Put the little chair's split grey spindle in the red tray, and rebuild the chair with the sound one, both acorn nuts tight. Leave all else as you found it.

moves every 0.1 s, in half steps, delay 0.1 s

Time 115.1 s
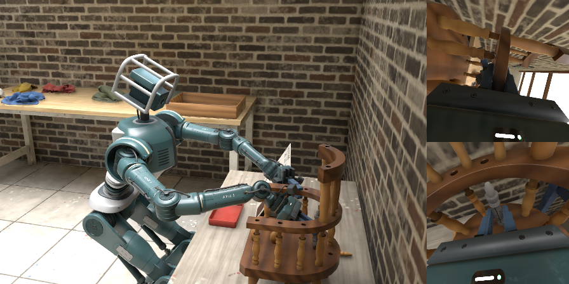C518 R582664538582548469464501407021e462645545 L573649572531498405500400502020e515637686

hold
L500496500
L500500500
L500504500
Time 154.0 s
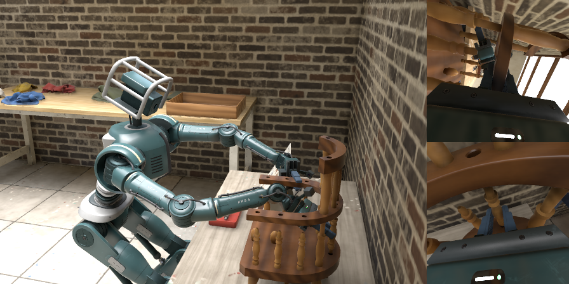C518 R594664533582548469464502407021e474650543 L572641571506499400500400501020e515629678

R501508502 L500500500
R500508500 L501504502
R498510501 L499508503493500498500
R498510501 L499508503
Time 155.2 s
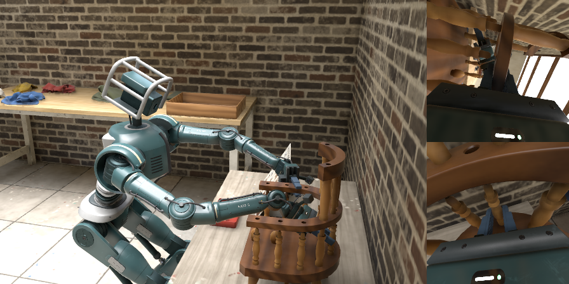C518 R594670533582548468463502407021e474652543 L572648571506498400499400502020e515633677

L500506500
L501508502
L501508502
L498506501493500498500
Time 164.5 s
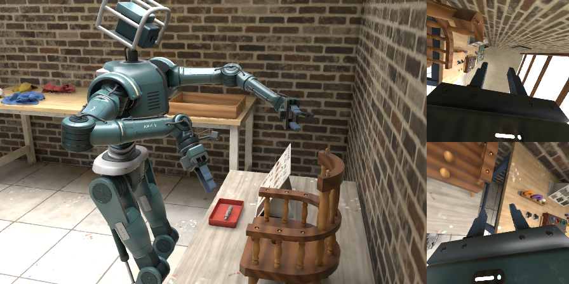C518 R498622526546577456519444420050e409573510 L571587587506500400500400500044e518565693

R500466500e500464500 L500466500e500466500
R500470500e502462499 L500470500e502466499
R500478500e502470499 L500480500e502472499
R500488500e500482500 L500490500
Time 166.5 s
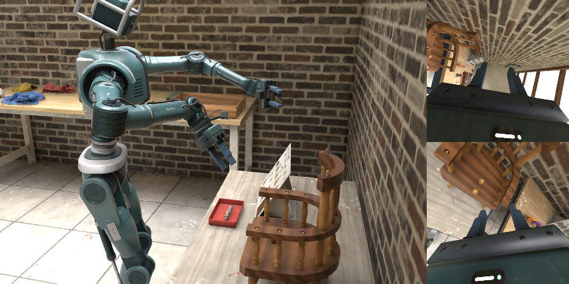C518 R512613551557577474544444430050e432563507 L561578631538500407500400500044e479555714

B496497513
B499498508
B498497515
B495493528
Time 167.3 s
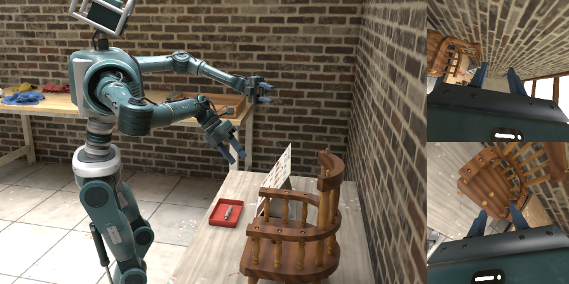C518 R521613565561577483555444438050e448563508 L556579653553500415500400500044e461555721

B489481572
B488480577
B487479581
B487479583
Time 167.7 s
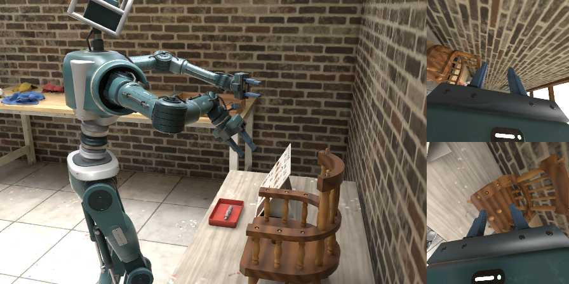C518 R530613588563578499568444453050e475563516 L543579682572500430500400500044e432555725

B488479583
B488479581
B488479578
B488481573
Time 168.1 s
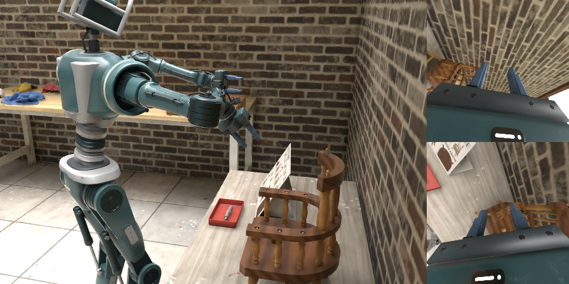C518 R534613610562578512576444468050e492563526 L527579704585500447500400500044e413555723

B490483567
B491485560
B492487551
B493489541
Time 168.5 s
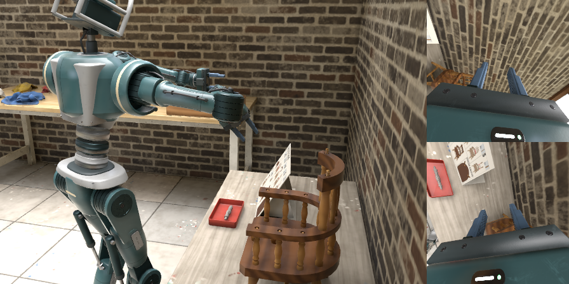C518 R533613629559578523581444483050e509563540 L509579720593500464500400500044e392555718

B495492530
B497495519
B499498508
hold
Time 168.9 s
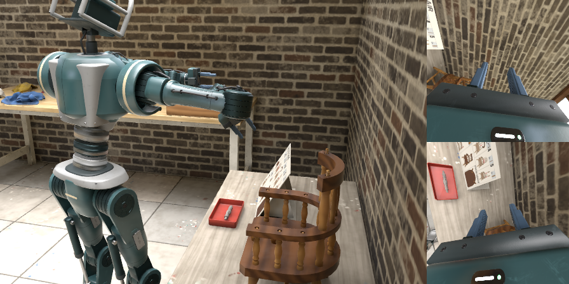C518 R532613637557577528582444490050e516563548 L501579726596500471500400500044e382555713

hold
R501506486497502503500
R501516470495506507500
R504530444491510514500
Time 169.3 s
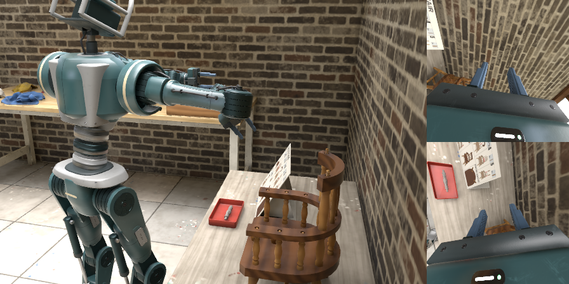C518 R532614634556579525583445489050e515563546 L501579726596500471500400500044e382555713

R504542419487516522500
R504554395488526529500
R502564381492536536500
R501568374497548540500
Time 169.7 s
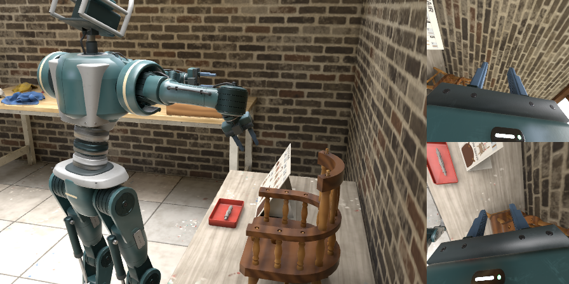C518 R533624617545589513589458481050e512559539 L501579726596500471500400500044e382555713

R500570375503556540500
R499572378508564536500
R498574382512570532500e465472467
R498576385512574529500e472482474
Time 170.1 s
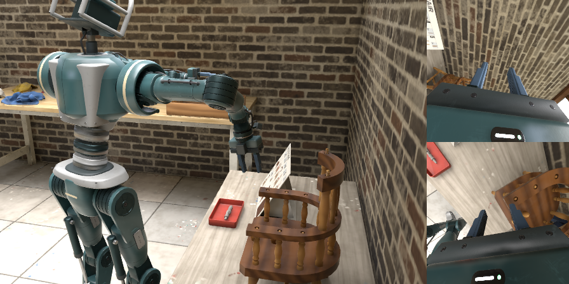C518 R533639592521598502581483444050e503550528 L501579726596500471500400500044e382555713

R499580389511574525500
R500582394509568519500
R501582398508560515500
R500576409501548510500
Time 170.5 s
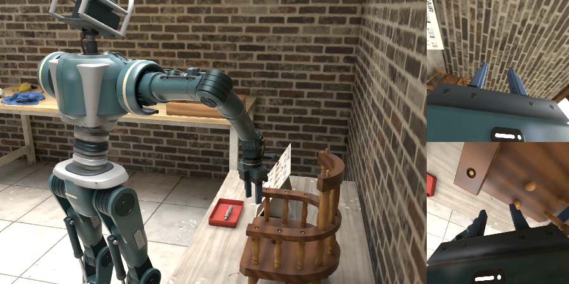C518 R533656569505600503544500410050e499547524 L501579726596500471500400500044e382555713

R502568424495536507500
R501548446494522505500
R501530467495512504500
R500514484
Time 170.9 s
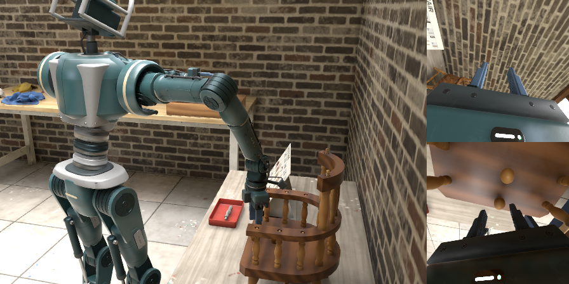C518 R534668555500600501522501402050e502550526 L501579726596500471500400500044e382555713

hold
hold
hold
hold
R500512503
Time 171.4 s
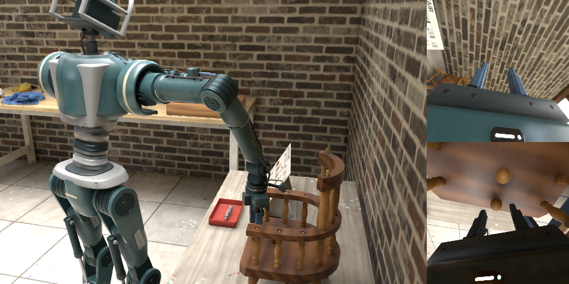C518 R533669554500600500521500402050e503551527 L501579726596500471500400500044e382555713

R500526503
R500540503502500499500
R500548503
R500546503
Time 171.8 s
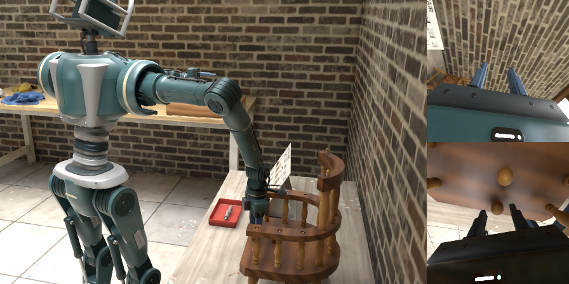C518 R533675555500600501521501402050e505554529 L501579726596500471500400500044e382555713

R500534503
R501518502
R501506502500500497460
R500500500500500497460
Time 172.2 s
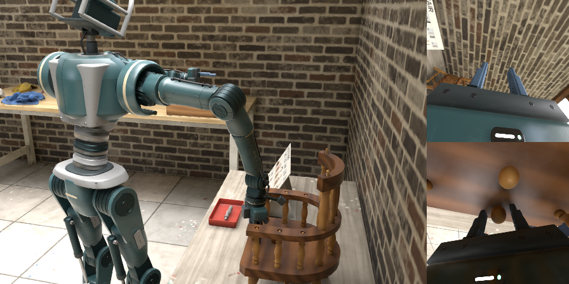C518 R533682555501600501521501402046e508559533 L501579726596500471500400500044e382555713

R500498500500500500460
R500498500500500500463
hold
R500500500
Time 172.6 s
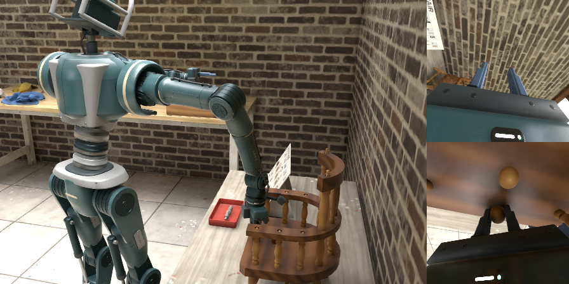C518 R533681555501600501521501402029e508558533 L501579726596500471500400500044e382555713

R502498499
R500488500
R500470500
R498442501
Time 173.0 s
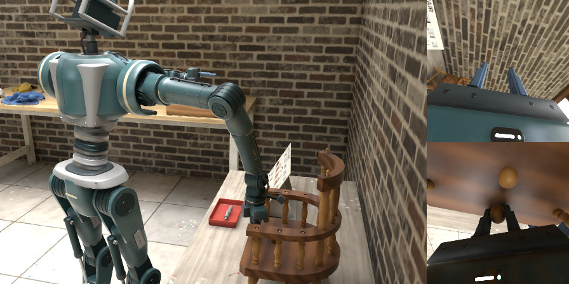C518 R533680555501600501521500402029e508558533 L501579726596500471500400500044e382555713

R498414501e458450455
R498388501500506503500e440440444
R498370501500512503500
R503360503500516503500
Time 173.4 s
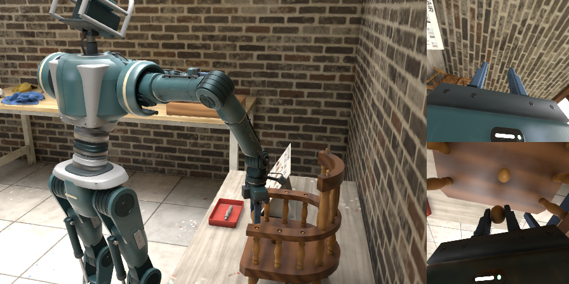C518 R534660555501600500518500402029e500548524 L501579726596500471500400500044e382555713

R508360503500516503500
R517360504501516502500
R524360506500516500500e453472477
R528362507500516500500
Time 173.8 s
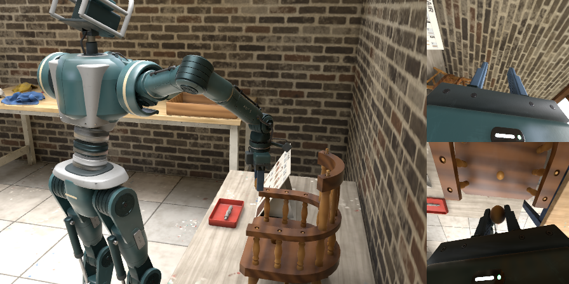C518 R537627556501600500506500400029e484535515 L501579726596500471500400500044e382555713

R535364509501516502500
R549376510500516503500
R569390514498516501500
R598428521500514500500
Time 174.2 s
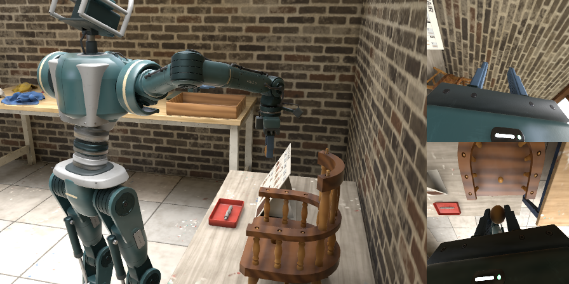C518 R546601557501600499495499400029e484533516 L501579726596500471500400500044e382555713

R622462526500514500500
R637490529500514500500
R639504527499516498500
R620510525500516497500
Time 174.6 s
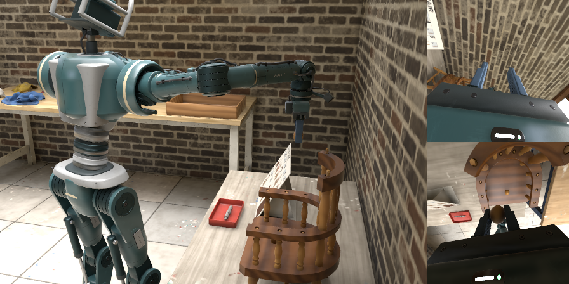C518 R569596562500600500486500401029e499541525 L501579726596500471500400500044e382555713

R598512521500516497500
R569512514500516500500
R543510513498514501500
R522504507497510500500
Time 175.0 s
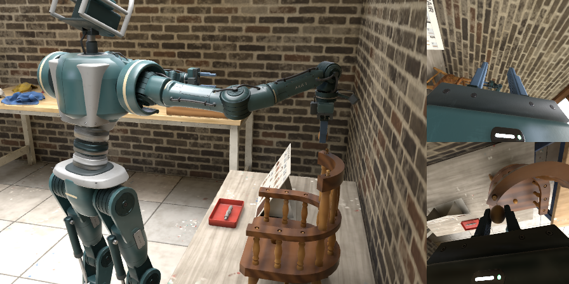C518 R587598565500600501475501403029e515561546 L501579726596500471500400500044e382555713

hold
R501502502
hold
hold
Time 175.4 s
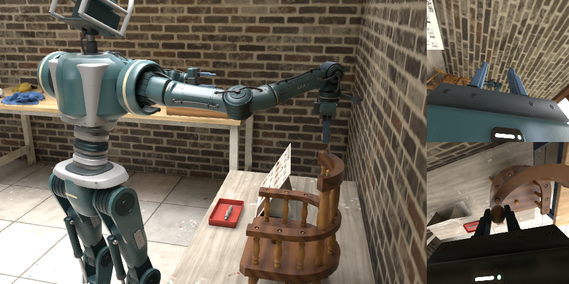C518 R589598566501600500472500404029e517563551 L501579726596500471500400500044e382555713

R501506502501498502500
R503510500501496502500
R504512499502494499500
R504510499502494499500
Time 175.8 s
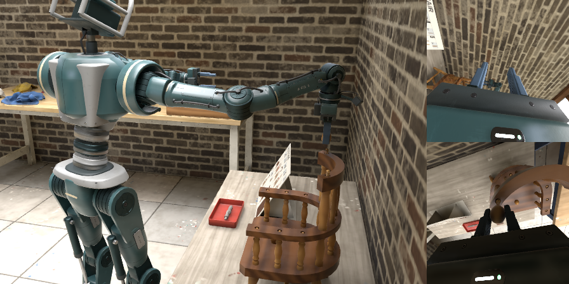C518 R589599566500600500473500404029e518563552 L501579726596500471500400500044e382555713

R503510497
R504510499501496502500
R504512499500494500500
R503512500500496500500
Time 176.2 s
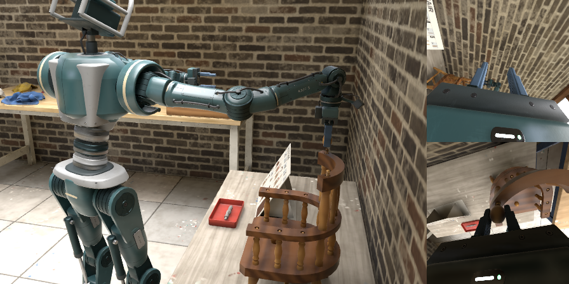C518 R590602566500600501477501403029e518564553 L501579726596500471500400500044e382555713

R502510499
R500510500
R500512500
R500512500
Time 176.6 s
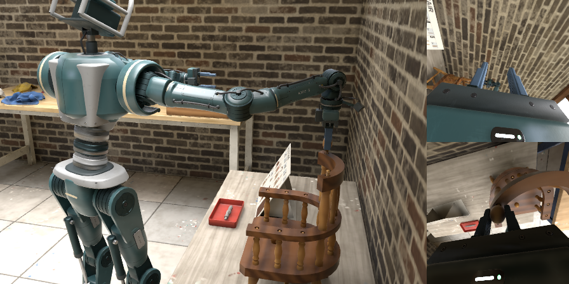C518 R590604566500600501478501402029e518564552 L501579726596500471500400500044e382555713

R501514502
R501514502
R500508503
hold
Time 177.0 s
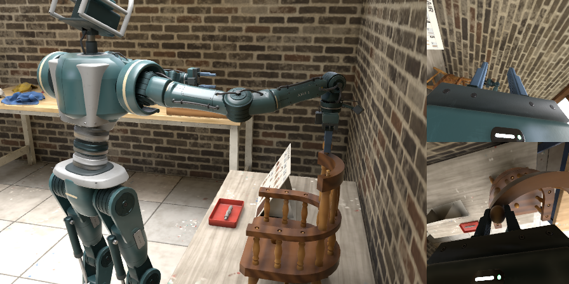C518 R590606565500600501478501403029e518565552 L500579726596500471500400500044e382555713

R500506503501498502500
R501502502
R501502502500500500500
hold
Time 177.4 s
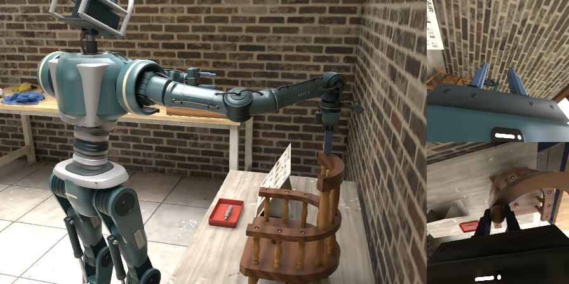C518 R590606565500600501478501402029e518565552 L501579726596500471500400500044e382555713

hold
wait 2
R501502504500548500500
R502502506500598500500
R502502506502624499500
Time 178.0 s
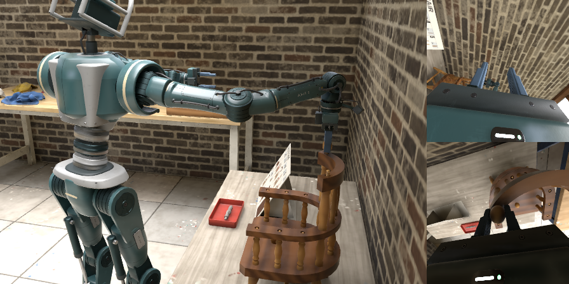C518 R590606565500600501457501410029e518565552 L501579726596500471500400500044e382555713

R501502504502626499500
R501502504501626502500
R501500504501626502500
R501500504502626499500
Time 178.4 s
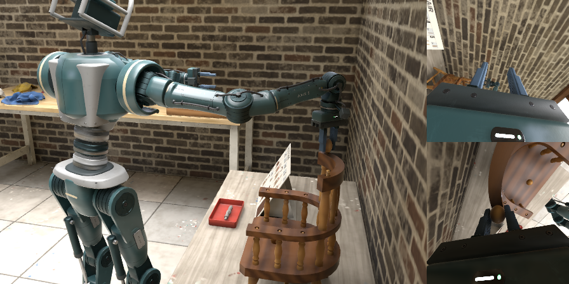C518 R590606565500600501406500466029e518566553 L501579726596500471500400500044e382555713

R501500504502626499500
R501500504500628500500
R501500504500628500500
R501500504502626499500
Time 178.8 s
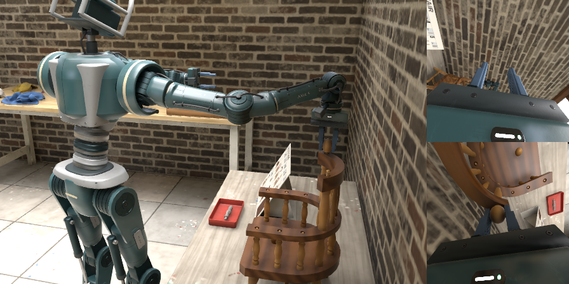C518 R591606565500600501415500552029e518567554 L501579726596500471500400500044e382555713

R501500504502626499500
R501500504502626499500e501502502
R500500506502626499500
R500500506502626499500
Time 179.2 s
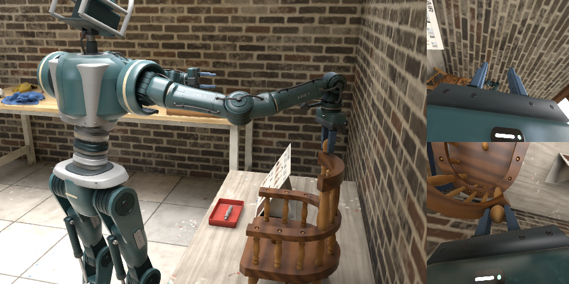C518 R591606565500600501488499599029e518568554 L501578726596500471500400500044e382555713

R500500506501626502500
R500500506503626500500
R501500507502626499500
R501500507502626499500
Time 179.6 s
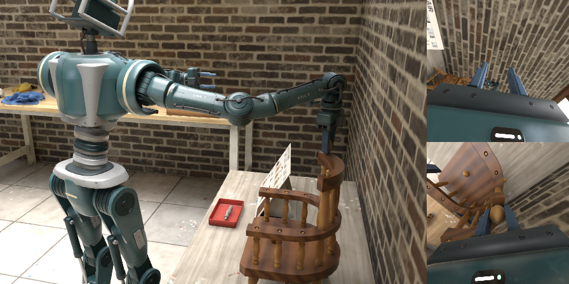C518 R591606565500600501570499571029e518569555 L501579726596500471500400500044e382555713

R501500507502626499500
R501500507503626500500e501502504
R501500507502626499500
R501498507502628499500
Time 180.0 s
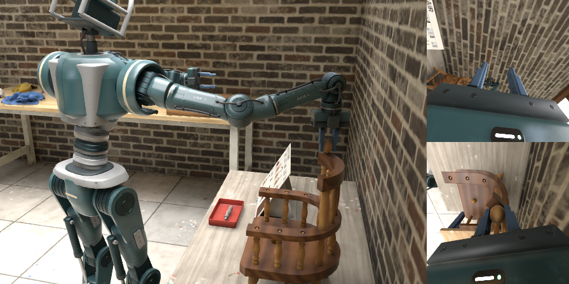C518 R590606565500600501600500490029e518571557 L501579726596500471500400500044e382555713

R501498507502618499500
R501498507502576499500
R501498507502530499500
hold
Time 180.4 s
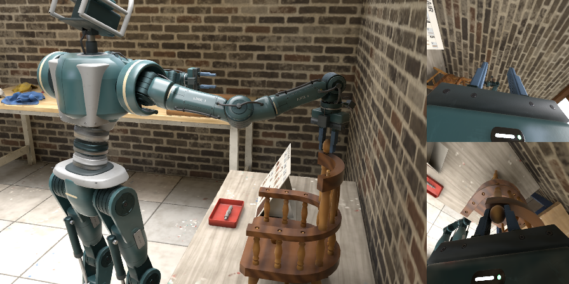C518 R590606565500600501565501424029e519572558 L501578726596500471500400500044e382555713

hold
R500500503500500500500
hold
hold
hold
R500500500
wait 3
R501500502500492500511
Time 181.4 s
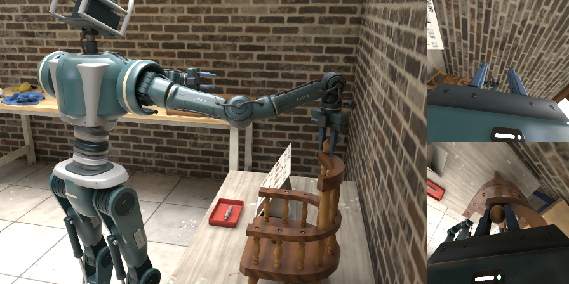C518 R590606565500600501563501422029e519572558 L501579726596500471500400500044e382555713

R501500504502450499500
R501498504502406499500
R501498502500380500500
R500498500500376500500
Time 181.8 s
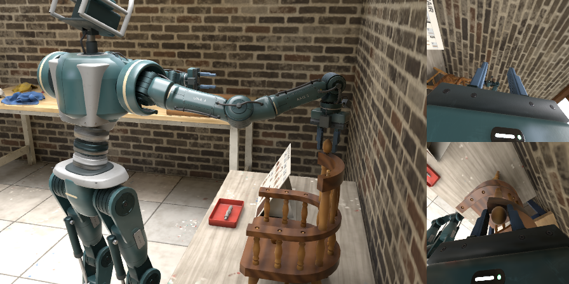C518 R590606566500600501585501447040e518572557 L501579726596500471500400500044e382555713

R501500502500374500500
R500500500500374500500
R500500500500374500500
R500500500500374500500
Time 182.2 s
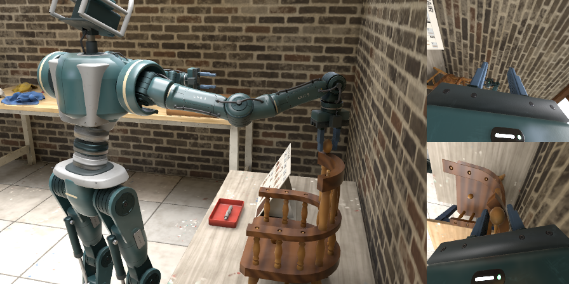C518 R591606566500600501594500533040e518570556 L501579726596500471500400500044e382555713

R500500500500376500500
R500500500500376500500
R500500500500376500500
R500500500500374500500
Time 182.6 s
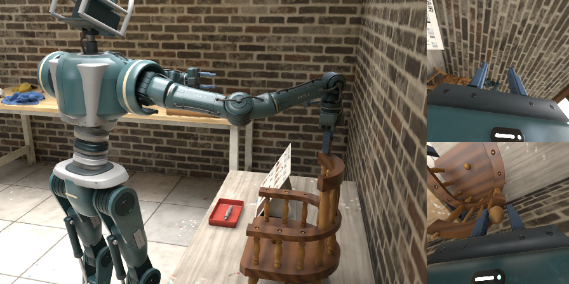C518 R591606566500600501533499595040e518569555 L501579726596500471500400500044e382555713

R500500500500374500500
R500500500500374500500
R500500500500374500500
R500500500500374500500
